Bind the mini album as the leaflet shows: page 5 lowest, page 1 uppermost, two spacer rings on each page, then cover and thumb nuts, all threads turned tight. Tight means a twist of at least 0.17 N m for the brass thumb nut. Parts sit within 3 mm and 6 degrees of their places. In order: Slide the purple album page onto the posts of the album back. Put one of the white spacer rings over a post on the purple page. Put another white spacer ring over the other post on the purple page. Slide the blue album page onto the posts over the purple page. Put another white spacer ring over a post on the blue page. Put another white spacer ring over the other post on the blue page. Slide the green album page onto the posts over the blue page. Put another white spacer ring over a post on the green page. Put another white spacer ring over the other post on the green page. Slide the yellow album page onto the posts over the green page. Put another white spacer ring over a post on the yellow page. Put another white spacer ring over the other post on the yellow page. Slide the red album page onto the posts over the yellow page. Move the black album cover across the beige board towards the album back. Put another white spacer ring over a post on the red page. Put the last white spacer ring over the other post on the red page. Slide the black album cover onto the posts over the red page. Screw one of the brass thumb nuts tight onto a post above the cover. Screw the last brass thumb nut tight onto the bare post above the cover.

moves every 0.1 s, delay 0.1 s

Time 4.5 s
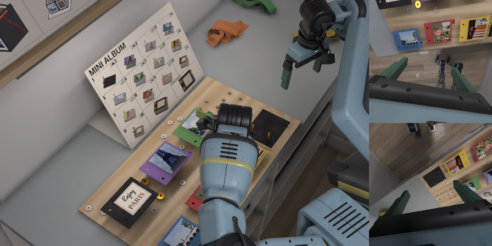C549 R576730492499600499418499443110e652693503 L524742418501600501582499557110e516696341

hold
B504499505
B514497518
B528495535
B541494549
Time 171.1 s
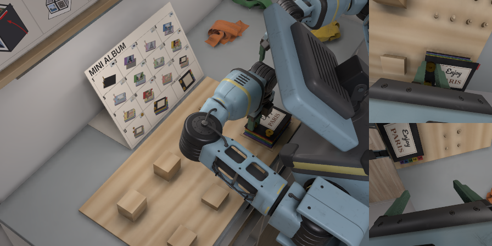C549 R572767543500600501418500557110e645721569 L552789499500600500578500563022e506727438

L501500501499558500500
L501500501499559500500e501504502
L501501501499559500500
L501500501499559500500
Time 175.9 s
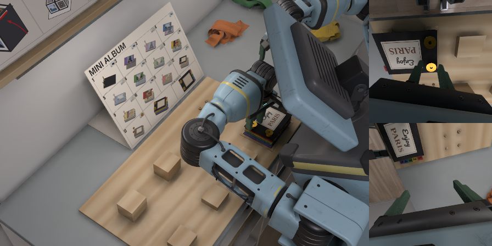C549 R572767543500600501418500557110e645721569 L552786499500600500423500436037e506733438

L497457497
L495454493500498500500
L492460488500496500500
L487475483500495500500
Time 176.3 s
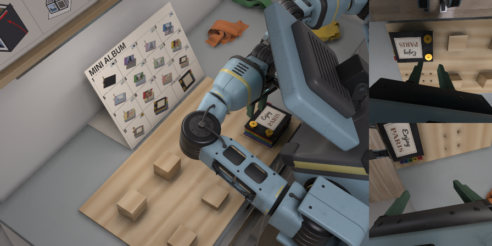C549 R573767543500600500418500557110e645721569 L550766496500600500425500434037e505722435

L485492480500494500500
L488502484500495500500
L493506491
L497506496499499500500e497499495
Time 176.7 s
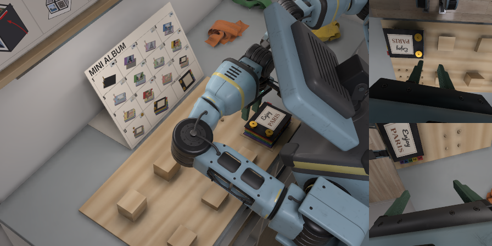C549 R572767543500600501418500557110e645721569 L545765490500600501430500429037e501721429

L499504499e499499498
hold
L500500500
hold
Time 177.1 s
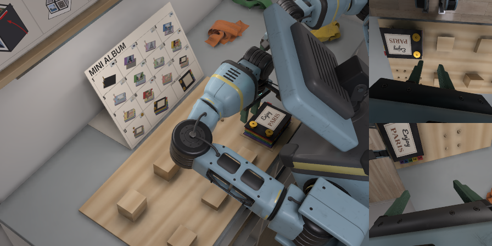C549 R572767543500600501418500557110e645721569 L545766489500600500430500429037e500721428

hold
hold
hold
hold
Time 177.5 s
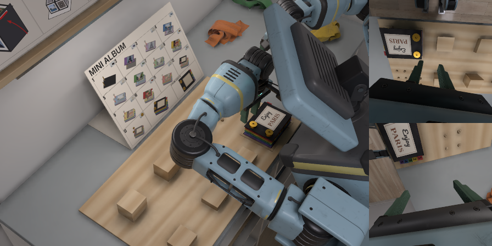C549 R572767543500600501418500557110e645721569 L545766489500600500430500429037e500721428

hold
hold
hold
hold
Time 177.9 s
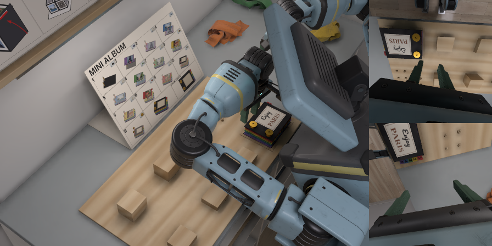C549 R572767543500600501418500557110e645721569 L545766489500600500430500429037e500721428

done
